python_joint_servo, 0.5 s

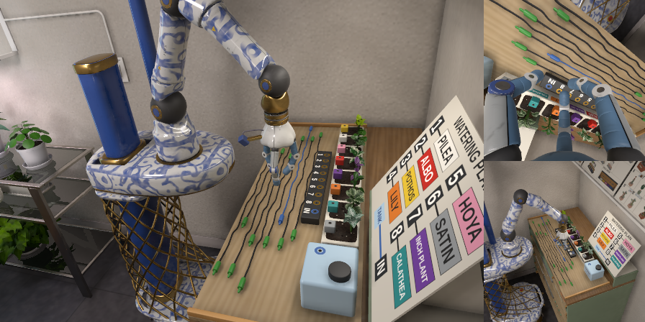R joints 19 18 -1 115 1 48 -111, 434 -131 160, -1 2 -100, 0 100 2, 34, tips 0 -45 147, 13 8 147, -13 8 147. Torso joints 583. Base. Camera 622 -910 661, -31 81 -50, 95 29 -11
arm.servo_j([0.338, 0.308, -0.009, 2.004, 0.021, 0.843, -1.933])
arm.gripper.move(0.034)
arm.move_thumb(0.000, -0.045, 0.147)
arm.move_index(0.013, 0.008, 0.147)
arm.move_middle(-0.013, 0.008, 0.147)
torso.move(0.583)
base.move(0.000, 0.000, 0.000)

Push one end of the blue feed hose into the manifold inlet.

arm.servo_j([0.345, 0.468, 0.000, 2.067, 0.022, 0.615, -1.935])
